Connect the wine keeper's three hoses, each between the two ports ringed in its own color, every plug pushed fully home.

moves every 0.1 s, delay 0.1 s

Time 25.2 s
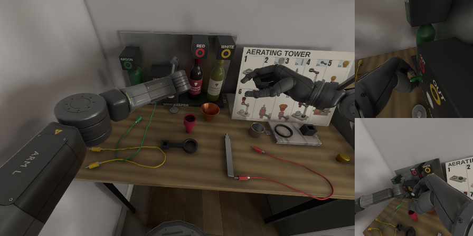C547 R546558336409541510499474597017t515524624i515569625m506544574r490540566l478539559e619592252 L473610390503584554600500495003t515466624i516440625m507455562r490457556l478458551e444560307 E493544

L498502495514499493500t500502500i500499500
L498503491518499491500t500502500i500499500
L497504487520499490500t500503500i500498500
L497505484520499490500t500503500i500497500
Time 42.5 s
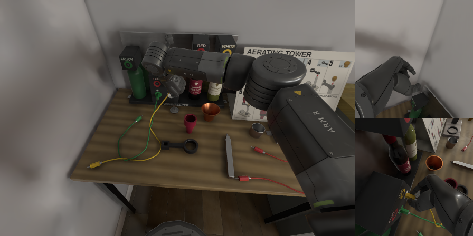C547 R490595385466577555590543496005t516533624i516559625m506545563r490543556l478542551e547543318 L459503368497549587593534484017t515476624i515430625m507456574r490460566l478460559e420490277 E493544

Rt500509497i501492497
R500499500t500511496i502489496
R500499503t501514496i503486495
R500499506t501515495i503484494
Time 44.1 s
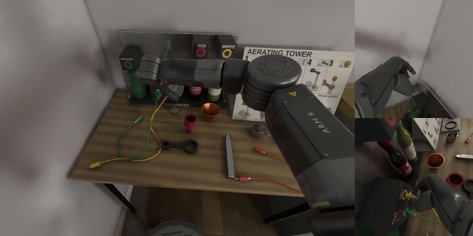C547 R489596384476560576590543495009t515530624i515563625m507545562r490543556l478542551e545545318 L459503368497549587593534484017t515476624i515430625m507456574r490460566l478460559e420490277 E493544

R497503488515508499500t500499500m500500504r500497503l501497503
R498501492511505499500t500503500i500496500m500499512r500498510l501497509
R500500495t500504501i500495500
R501500496502501500500i500494500
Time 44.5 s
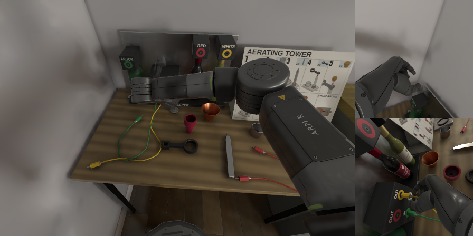C547 R489596381484546588590542494008t515531624i515563626m507544570r490540562l479538557e542547318 L459503368497549587593534484017t515476624i515430625m507456574r490460566l478460559e421490277 E493544

Rt500504500i501494500r500500502
Rt500506500i501494500
Ri501494500
Rt500505500i501494500
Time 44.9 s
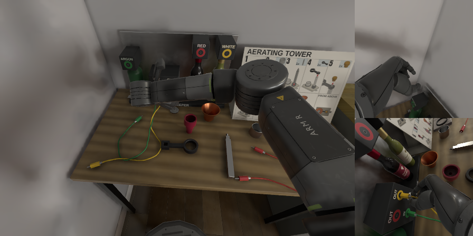C547 R489597380485545588590542494000t515536625i516556626m507544575r490540566l479539560e542547318 L459503368497549587593534484017t515476624i515430625m507456574r490460566l478460559e420490277 E493544

R500499500t500506498i501493498m500500499l500500499
Rt501515495i502484494m500500497r500500497l500501498
Rt502523491i504476490l501500497
Rt503523491i505476490m500500497r500500497l501501497
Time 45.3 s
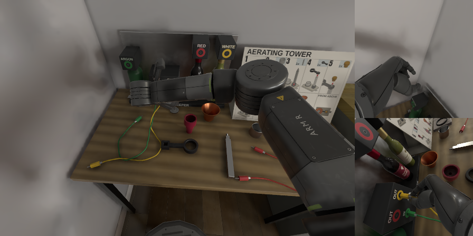C547 R489597381485545588590542494000t515538625i516555626m507544573r490540565l478539559e542547318 L459503368497549587593534484017t515476624i515430625m507456574r490460566l478460559e420490277 E493544

Rm500500497r500500497
R501498500m500500497r500500497l501501497
R502497501m500500497r500500497
R503496502m500500497r500500497l500500498
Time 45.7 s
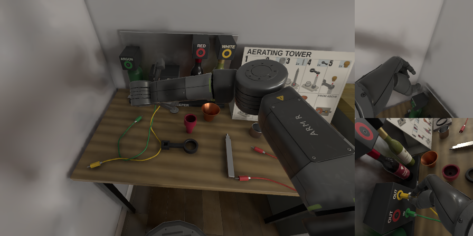C547 R489597381485545588590542494000t515538625i516554626m507544569r490540561l479540555e542547318 L459503368497549587593534484017t515476624i515430625m507456574r490460566l478460559e420490277 E493544

R503496504m500500497r500501497l500500498
R503497506
R503498509t503523491m500500497r500501498l500501498
R503498511
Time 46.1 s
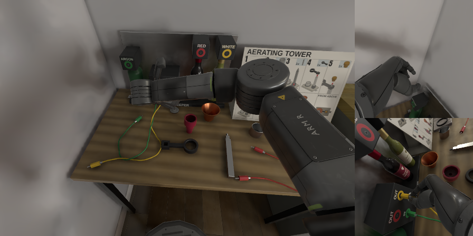C547 R489596381484545588590542494000t514538625i516554626m507544566r490541558l479540553e542546319 L459503368497549587593534484017t515476624i515430625m507456574r490460566l478460559e421491278 E493544

R503499513
R503499514m500501498r499501499l500501499
R504499514
hold
